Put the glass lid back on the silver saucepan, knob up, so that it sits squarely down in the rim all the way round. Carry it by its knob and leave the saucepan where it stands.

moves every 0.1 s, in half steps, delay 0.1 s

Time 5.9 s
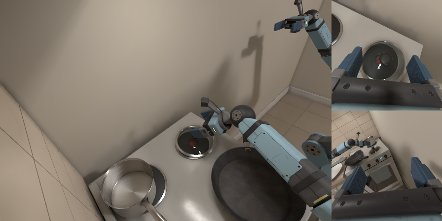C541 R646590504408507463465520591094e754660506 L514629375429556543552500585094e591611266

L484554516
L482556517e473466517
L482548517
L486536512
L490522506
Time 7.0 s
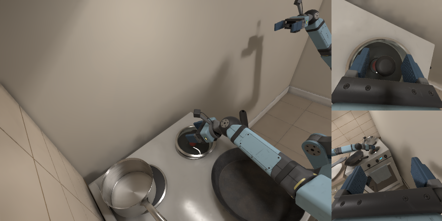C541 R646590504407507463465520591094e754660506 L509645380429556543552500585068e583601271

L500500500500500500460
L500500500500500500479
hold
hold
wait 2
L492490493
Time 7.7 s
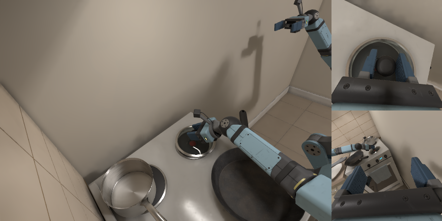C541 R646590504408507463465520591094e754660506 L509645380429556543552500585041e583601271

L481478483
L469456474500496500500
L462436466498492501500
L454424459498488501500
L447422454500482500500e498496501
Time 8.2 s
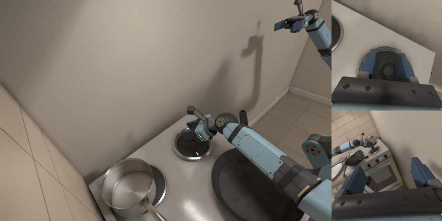C541 R646590504408507463465520591094e754660506 L501634374428556540549500587042e585604269

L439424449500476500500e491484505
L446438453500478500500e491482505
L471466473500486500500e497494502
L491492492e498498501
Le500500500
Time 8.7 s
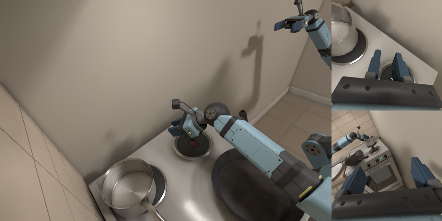C541 R646590504408507463465520591094e754660506 L489619363422557528534500594027e584602270

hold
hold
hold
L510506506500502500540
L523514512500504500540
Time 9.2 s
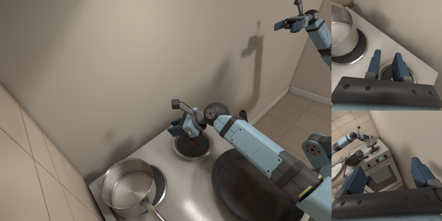C541 R645590504408507463465520591094e754660506 L489619364422556528534500594027e584602270

L538524522500510500540
L548534528500516500500
L553540532500518500500
L554546534500518500500e513514490
L546552534500516500500
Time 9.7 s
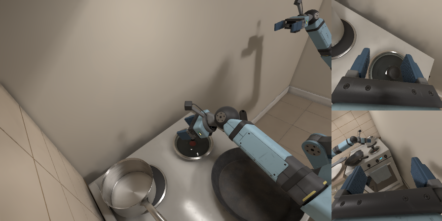C541 R645590504408507463465520591094e754660506 L501628371426556537545500589067e587607268

L532560528500512500500
L512560521
L497554515
L492540509e485484511
L494526506e490484506
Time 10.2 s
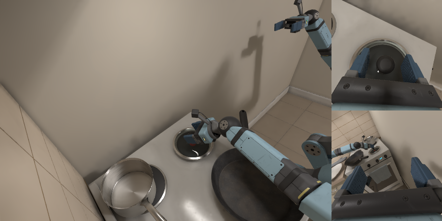C541 R645590504408507463465520591094e754660506 L506643377429556542551500586068e586607269

L497512502e495492503
Le498496501
hold
hold
L500502500500502500460
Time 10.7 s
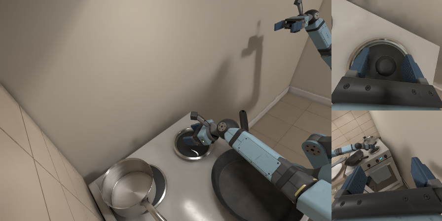C541 R646590504407507463465520591094e754660506 L505645377429556542551500586068e584605270

L500500500500502500460
L500500500500500500460
L500500500500500500466
hold
hold
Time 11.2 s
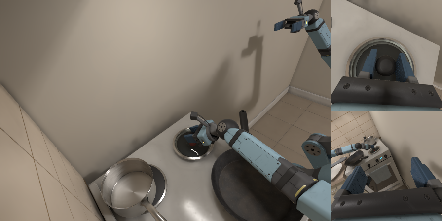C541 R646590504408507463465520591094e754660506 L505645377429556543552500585041e584605270

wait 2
L491492492
L481482483
L469462474500496500500
L459444464500492500500
L451428459500486500500
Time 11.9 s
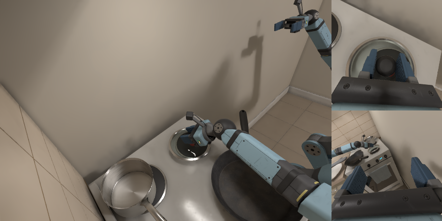C541 R645590504408507463465520591094e754660506 L500640373429557541550500586041e585606269

L450418457501482502500e497488499
L448416453501478502500
L446420453500474500500
L438428448500472500500
L432440440501470502500
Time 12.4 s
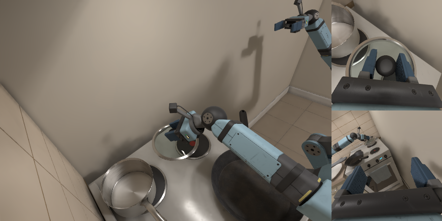C541 R645590504408507463465520591094e754660506 L485619360422557527533500595041e584603269

L428460433501470502500
L424476430500470500500
L420488428498472501500
L420498428498474501500
L425506432500478500500
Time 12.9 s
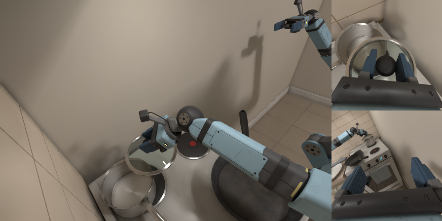C541 R645590504407507463465520591094e754660506 L464611341418556505506500600041e579593274

L431510438500482500500
L440510447498486501500
L453508458498492501500e482466526
L467506470500496500500
L479506480
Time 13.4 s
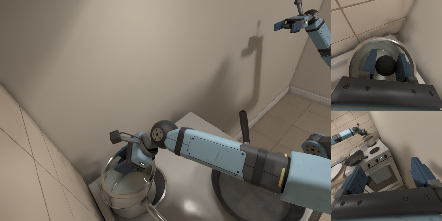C541 R645590504407507463465520591094e754660506 L448614326418556494492500600041e574579281

L491500492
L499498498
hold
hold
L497508499
L496518497
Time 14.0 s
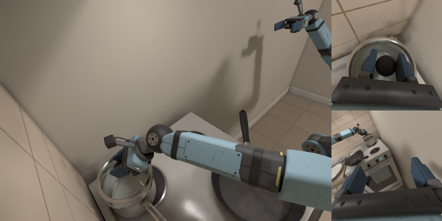C541 R645590504408507463465520591094e754660506 L445614324418556493492500600041e573577283

L498524497
L499526498
L500520500
L503512501
L503510501
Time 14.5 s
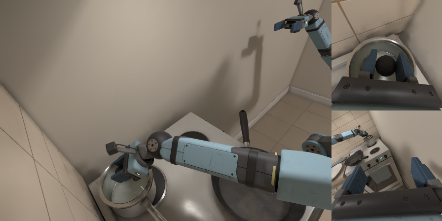C541 R645590504408507463465520591094e754660506 L445621324418556493492500600041e572576284

L503510501
L500510500
L500510500
L501504502
hold
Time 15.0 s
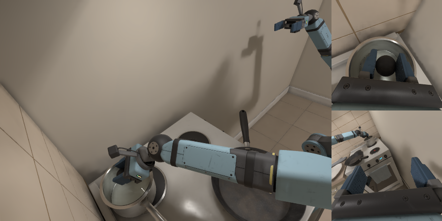C541 R645590504408507463465520591094e754660506 L445624324418556493492500600041e571576285

hold
L500500500
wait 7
L500498500500500500527
L500500500
hold
hold
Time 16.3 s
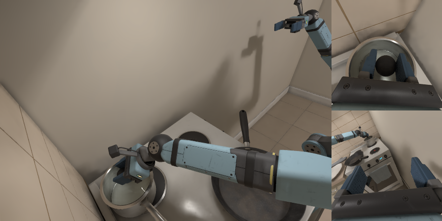C541 R645590504408507463465520591094e754660506 L445624324418556493492500600050e571577285

hold
L503494501
L507486501
L516470500
L527454499
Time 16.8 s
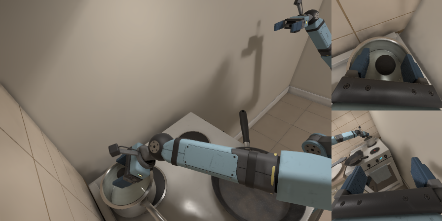C541 R645590504408507463465520591094e754660506 L446622324418556493492500600068e572577284

L539442501
L550434504
L556436505
L556444505
L549454502
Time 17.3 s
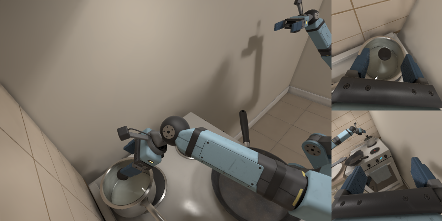C541 R646590504408507463465520591094e754660506 L457607325418556494492500600068e579592274

L542462501
L533474502e509518492
L524484502
L512490500
L503496501
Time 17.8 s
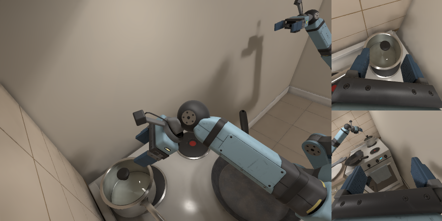C541 R646590504408507463465520591094e754660506 L468597325418556494492500600068e582601271

hold
L500500500
hold
hold
hold
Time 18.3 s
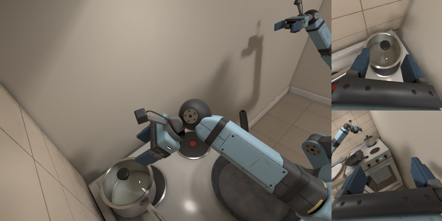C541 R646590504408507463465520591094e754660505 L469597325418556493492500600068e583601271

hold
hold
hold
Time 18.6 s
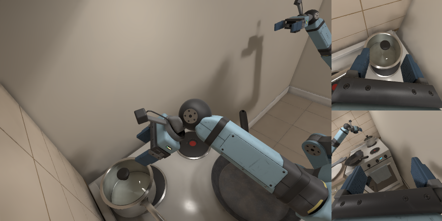C541 R645590504408507463465520591094e754660506 L469597325418556493492500600068e583601271

hold
hold
hold
hold
hold
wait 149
done
